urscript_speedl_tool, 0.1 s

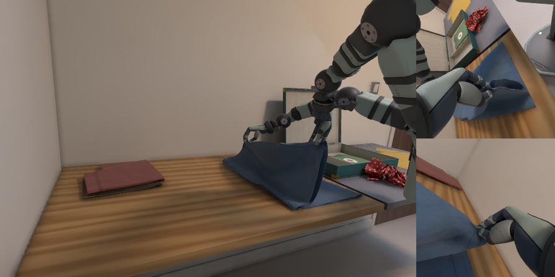R 200 265 1135, -44 89 -10, -85 -38 37, 0, tips 14 36 103, 19 46 107, 6 41 104, -11 38 102. L 360 169 753, -30 94 -13, -61 -30 -73, 0, tips 14 -37 102, 17 -47 105, 3 -46 105, -11 -41 102. Base. Camera 1156, 1 22 98, 100 -5 0

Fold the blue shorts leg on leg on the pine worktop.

speedl(in_tool([-0.031, -0.035, 0.017, 0.00, 0.00, 0.00]), a=5) # right
rq_move(254) # right
set_thumb([0.000, 0.000, 0.000]) # right
set_index([0.000, 0.000, 0.000]) # right
set_middle([0.000, 0.000, 0.000]) # right
set_ring([0.000, 0.000, 0.000]) # right
speedl(in_tool([0.059, -0.124, 0.062, -0.13, -0.06, 0.00]), a=5) # left
rq_move(255) # left
set_thumb([0.000, 0.000, 0.000]) # left
set_index([0.000, 0.000, 0.000]) # left
set_middle([0.000, 0.000, 0.000]) # left
set_ring([0.000, 0.000, 0.000]) # left
set_base([0.000, 0.000, 0.00])
